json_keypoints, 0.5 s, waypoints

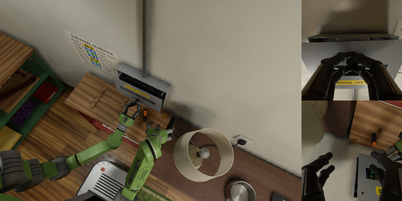R 518 -199 1114, 57 0 -82, -23 96 -16, 91, tips 18 -53 147, 18 53 147, -18 54 147, -18 -53 147. L 609 0 1035, 99 -1 13, 1 100 4, 0, tips 20 3 144, 18 -6 145, -18 -4 143, -18 6 144. Base. Camera 296 -211 1972, 36 14 -92, 45 -89 4
{"right": {"points": [449.5, -199.5, 1212.7, 530.7, -252.3, 1122.9, 505.5, -146.0, 1105.6], "thumb": [18.4, -53.4, 146.8], "index": [18.4, 53.2, 146.7], "middle": [-18.4, 53.6, 146.7], "ring": [-18.4, -53.2, 146.7]}, "left": {"points": [490.1, 1.5, 1019.5, 609.2, 9.9, 1035.6, 609.0, -10.1, 1034.9], "thumb": [19.8, 3.4, 143.9], "index": [18.4, -5.9, 145.3], "middle": [-18.4, -4.1, 143.1], "ring": [-18.4, 5.8, 144.1]}, "base": [0.0, 0.0, 0.000]}

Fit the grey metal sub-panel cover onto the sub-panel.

{"right": {"points": [449.7, -199.6, 1212.6, 530.9, -252.5, 1122.8, 505.7, -146.0, 1105.5], "thumb": [18.4, -53.3, 147.0], "index": [18.4, 53.5, 146.7], "middle": [-18.4, 53.2, 146.9], "ring": [-18.4, -52.8, 147.0]}, "left": {"points": [491.3, 2.8, 1019.1, 610.3, 11.3, 1035.5, 610.1, -8.6, 1034.8], "thumb": [17.9, -21.8, 127.3], "index": [18.4, 34.2, 114.8], "middle": [-18.4, 27.9, 118.4], "ring": [-18.4, -29.8, 117.3]}, "base": [-0.1, 0.0, 0.000]}
